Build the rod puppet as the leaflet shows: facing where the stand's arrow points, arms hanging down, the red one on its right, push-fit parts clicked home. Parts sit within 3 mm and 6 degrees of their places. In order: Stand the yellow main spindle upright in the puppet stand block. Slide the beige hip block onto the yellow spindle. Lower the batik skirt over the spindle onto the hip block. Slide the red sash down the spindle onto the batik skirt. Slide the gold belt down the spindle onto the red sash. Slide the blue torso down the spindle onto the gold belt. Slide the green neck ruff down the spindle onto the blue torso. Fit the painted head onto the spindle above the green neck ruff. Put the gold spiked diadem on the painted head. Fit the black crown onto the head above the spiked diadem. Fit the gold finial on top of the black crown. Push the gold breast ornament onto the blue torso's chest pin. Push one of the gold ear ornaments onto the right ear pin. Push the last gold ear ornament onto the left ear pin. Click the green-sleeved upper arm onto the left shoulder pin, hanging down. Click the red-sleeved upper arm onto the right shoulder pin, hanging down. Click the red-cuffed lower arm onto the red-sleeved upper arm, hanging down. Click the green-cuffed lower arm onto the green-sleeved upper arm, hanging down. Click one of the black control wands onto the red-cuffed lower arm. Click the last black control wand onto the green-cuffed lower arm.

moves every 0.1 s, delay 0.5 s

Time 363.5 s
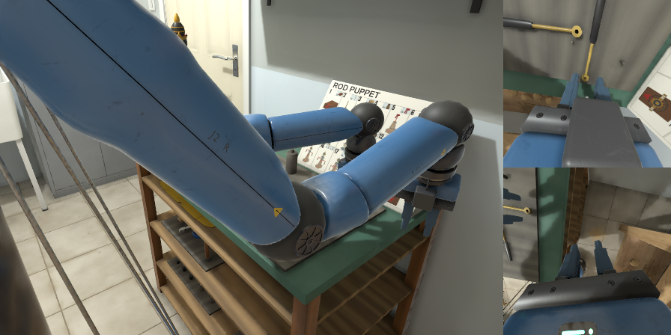C526 R582601386509598515586500448029e510559336 L563618427500600500578500562032e484558416

L501499499
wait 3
L499507499
L499513499
L500513499
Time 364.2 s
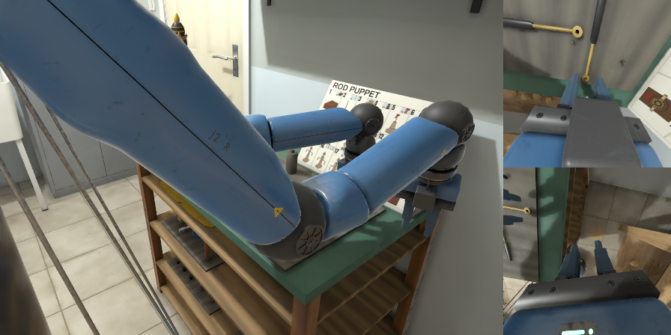C526 R582601386509598515586500448029e510559336 L563618427500600500578500562032e484558416

L500510499500500499500
L500509500
L499509500
hold
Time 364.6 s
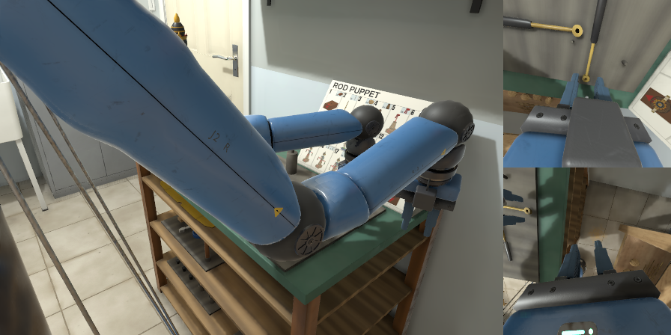C526 R582601386509598515586500448029e510559336 L563620427499600500578501562032e484558416

hold
L500500500501500500468
hold
L500500500500500500500
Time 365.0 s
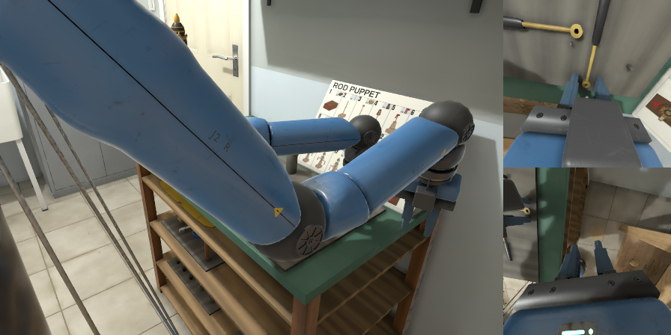C526 R582601386509598515586500448029e510559336 L563625427500600500578500562032e484558416

hold
hold
hold
hold
